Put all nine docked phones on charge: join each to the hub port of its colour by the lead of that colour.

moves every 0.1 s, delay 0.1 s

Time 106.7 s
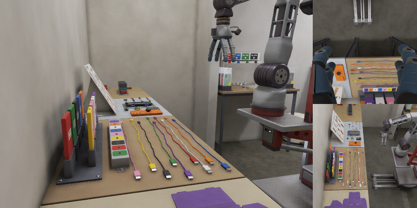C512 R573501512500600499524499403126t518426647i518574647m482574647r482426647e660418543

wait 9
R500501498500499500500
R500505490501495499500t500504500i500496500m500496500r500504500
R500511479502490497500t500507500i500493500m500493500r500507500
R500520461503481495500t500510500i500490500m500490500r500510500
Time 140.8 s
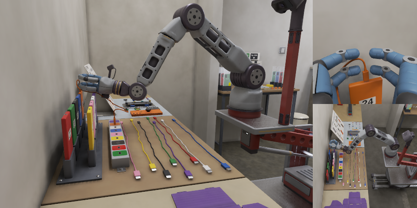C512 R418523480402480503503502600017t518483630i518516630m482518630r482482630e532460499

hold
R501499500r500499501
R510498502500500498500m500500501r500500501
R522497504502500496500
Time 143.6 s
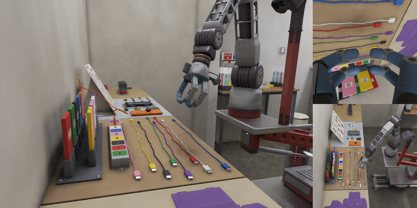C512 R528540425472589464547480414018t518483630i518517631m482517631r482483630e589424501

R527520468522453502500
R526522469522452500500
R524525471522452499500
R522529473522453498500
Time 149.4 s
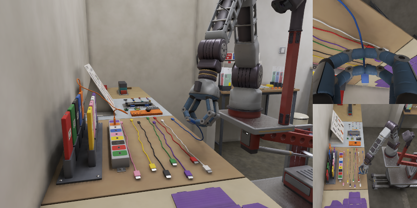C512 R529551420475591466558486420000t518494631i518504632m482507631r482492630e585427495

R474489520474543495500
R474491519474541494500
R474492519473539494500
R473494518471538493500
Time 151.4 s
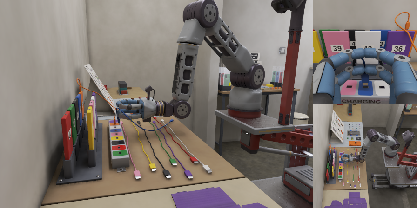C512 R459549452403494476476500597000t518495631i518504632m482507631r482492630e540462481

R497503499
hold
hold
hold
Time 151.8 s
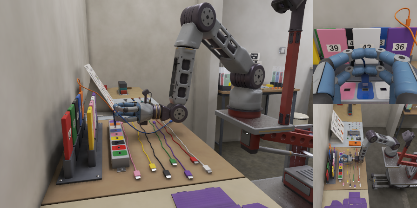C512 R457550451403493477477500597000t518495631i518504632m482507631r482492630e539464481

R501502500
R501504500
R501505500
R501505500
R501505500
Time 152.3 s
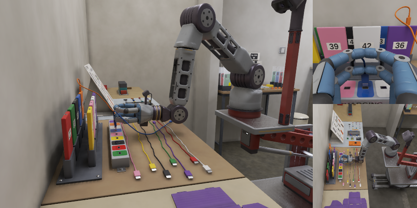C512 R458551451403493477477500597000t518495631i518504632m482507631r482492630e539465480

R499504499
R498503499
R499503500
R500503500
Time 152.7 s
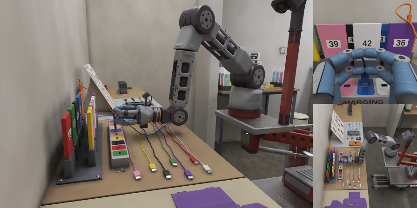C512 R458553451403493477477500597000t518495631i518504632m482507631r482492630e538466480

R500503500
R501504500
R503504501
R503506501
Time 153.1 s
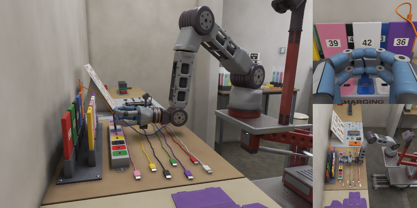C512 R457554451403493477477500597000t518495631i518504632m482507631r482492630e538467479

R501508501
R500510500
R501511500
R502512501500500499500m500485490r500515491
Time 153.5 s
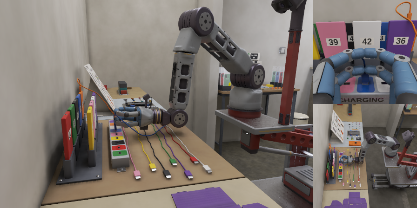C512 R458555451403492477477500597000t518495631i518504632m482507631r482492631e537468479

R501514501
R501514501
R501514500
R499501500500500500500
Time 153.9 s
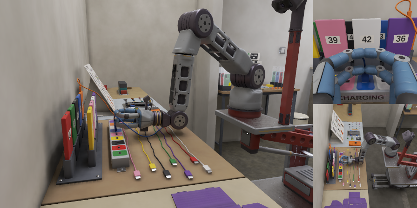C512 R458556452403492477477500597000t518495631i518504632m482507631r482492631e536470478

R500500499500500499500
R500501499
hold
hold
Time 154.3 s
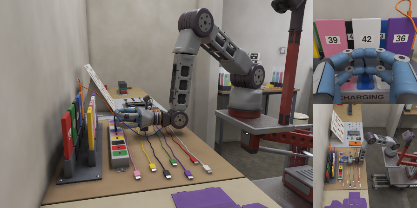C512 R458556451403493477477500597000t518495631i518504632m482507631r482492631e537469479

hold
R500500500
hold
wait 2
Rt500511493m500485490
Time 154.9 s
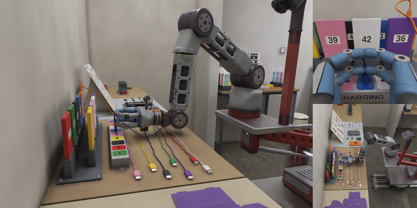C512 R458556451403493477477500597000t518495631i518504632m482507631r482492631e537469479

Rt500507495i500488491m500489493r500511493
R500501500t500498498i500500496m500499497r500501497
Rt500490499i500510498m500508499r500493499
R500501500501500499500t500489500i500512500m500510500r500491500
Ri500511501m500511501r500489501
R500501500500500500500i500506501m500509501
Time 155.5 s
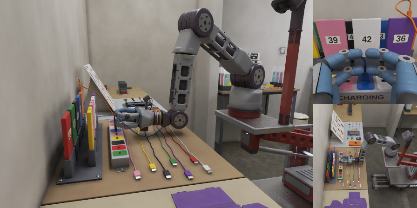C512 R458556451403493477477500597009t518486630i518511630m482512630r482488630e537469479

Rt500499500m500503500r500498500
Rm500499500
Rm500498500
R501499500r500501500
R508497502501499499500
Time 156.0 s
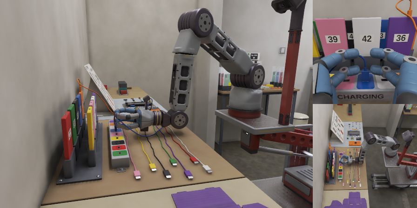C512 R458556451403493477477500597018t518483631i518517631m482517630r482482630e537469479

R517494504502499497500
R530487511506498492500
R541478518512497486500
R542475525517496481500
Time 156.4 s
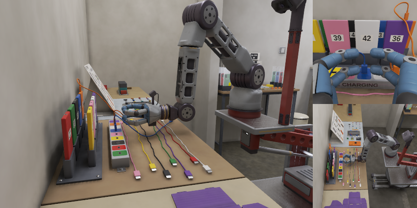C512 R470551456404507474474494596018t518483631i518517631m482517630r482483630e546454484

R536479528521495478500
R532483531524493476500
R531487533525490475500
R530492535525487473500
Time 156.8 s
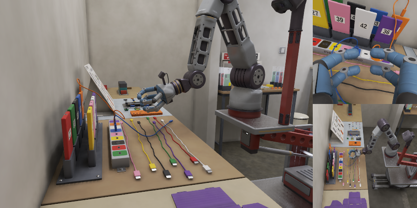C512 R485544469415546473458473587018t518483631i518517631m482517630r482483630e570429505

R529497538526485472500
R529503538524484470500
R529511537521482468500
R528521536518483467500
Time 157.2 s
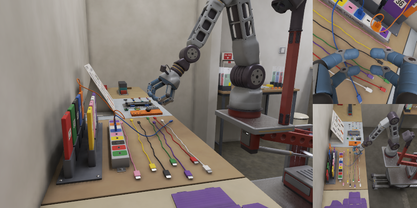C512 R499546485450584480427471562018t518483631i518517631m482517630r482483630e586421520

R526534536514486467500
R522543529510491471500
R515544518506497479500
R509538508503500488500
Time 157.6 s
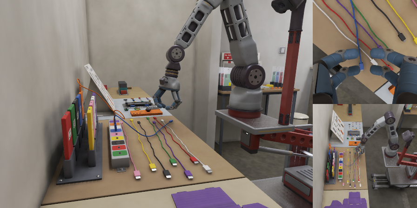C512 R509560497486598489412493547018t518483631i518517631m482517630r482483630e576424520

R504527503502501493500
R501515501
R500507500
R500502500500500500500
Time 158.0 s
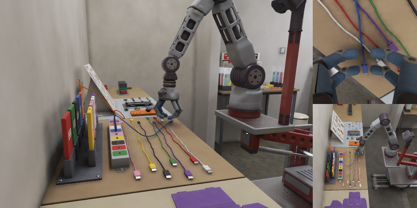C512 R511571498495599491412500547018t518483631i518517631m482517630r482483630e564429517

hold
hold
R501501498500498500500
R503502497500496500500
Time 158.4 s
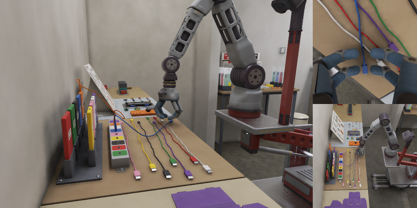C512 R511571498495600491411500546018t518483631i518517631m482517630r482483630e564430517

R504505496500496500500
R504507497499496500500
R503510498499497500500
R501510499
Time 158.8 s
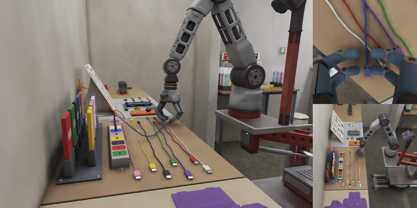C512 R512574497496599490409500541018t518483631i518517631m482517630r482483630e562431516

R501509499
R500506500
R500503500
R500501500
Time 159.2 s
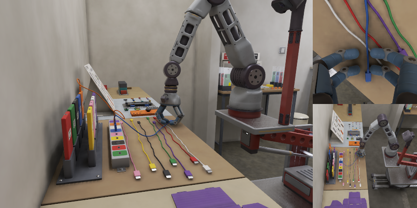C512 R512577497496599490409500541018t518483631i518517631m482517630r482483630e560432515

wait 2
R500500501t500503500i500496500m500497500r500503500
R501501502t500505500i500495500m500495500r500505500
Ri500495500
Rt500504500i500495500m500495500r500505500
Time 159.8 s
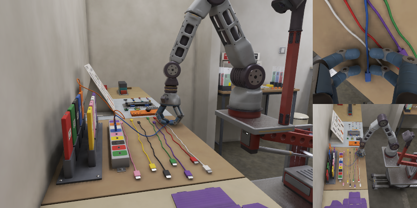C512 R513577497496599490409500541011t518486631i518514631m482514630r482486630e560432516

R500501500500500499500t500503500i500495500m500495500r500505500
Rt500503500i500495500m500495500r500505500
Rt500503500i500495499m500495500r500505500
Rt500504500i500495499m500495500r500505500
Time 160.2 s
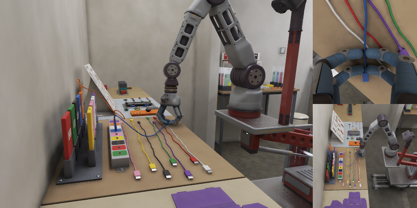C512 R513577497496599490409501541002t518490631i518508631m482509630r482491630e559432516

Rt500504500i500495500m500501500r500500499
Rt500504500i500495500m500501500r500500499
Rt500505500i500495500
Rt500506499i500495499
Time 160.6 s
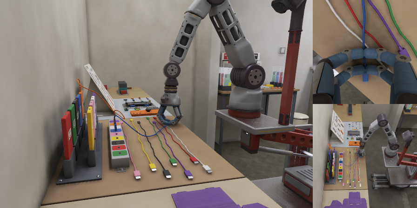C512 R513577497496599490409501541000t518493632i518505632m482509631r482491630e559432516

Rt500503497i500495497m500497498r500503499
Rt500505495i500491494m500493496r500507497
Rm500493497
hold
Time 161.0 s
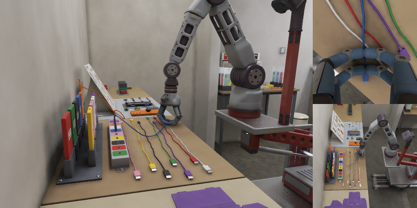C512 R513577497496599490409501541000t518493632i518505632m482508630r482493630e559432516

Rt500507496i500490494m500493497r500507497
Rt500507495m500492496r500508496
Rt500508495i500489493
Rt500508494i500488492m500490495r500509495
hold
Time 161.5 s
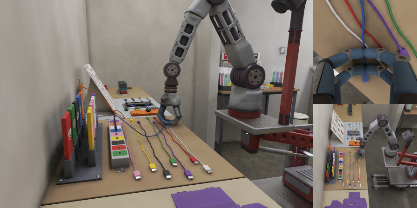C512 R513577497496599490409501541000t518493632i518505632m482508630r482493630e559432516

hold
R500499500t500509494i500487492m500490494r500510494
R499491499500499502500t500510493i500486490m500488493r500511493
R498479497499499506500i500485490r500512493
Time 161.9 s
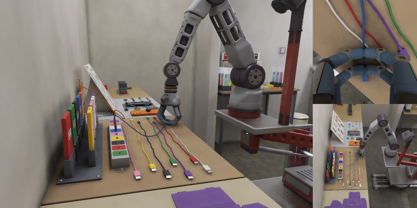C512 R513577497496599490409501541000t518493632i518505632m482507631r482492631e560432516

R494461492497502513500t500509494i500487492m500490494r500510494
R489448486495505520500t500507495i500490494m500493496r500507496
R482443483492508525500
R475444480490510527500
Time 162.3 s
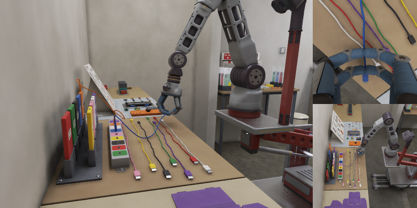C512 R509558493473595486413482545000t518493632i518505632m482507631r482492631e582422520

R469446479488512527500i500489493
R465450477485513527500t500508495m500492495r500508495
R459454477482513526500t500509494i500487492m500490494r500510494
R455458475481512524500t500510493i500486490m500489493r500511493
